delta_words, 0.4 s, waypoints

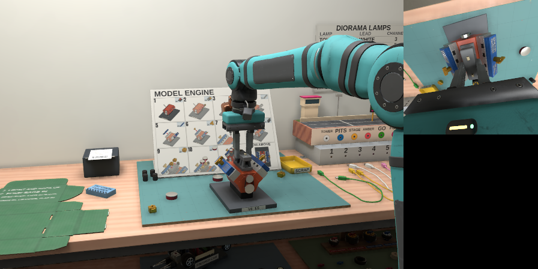R 115 327 1066, 0 100 0, -97 0 -25, 25. Camera 473, 0 24 97, 100 1 0

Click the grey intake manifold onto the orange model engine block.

R right 1 down 15 close 9
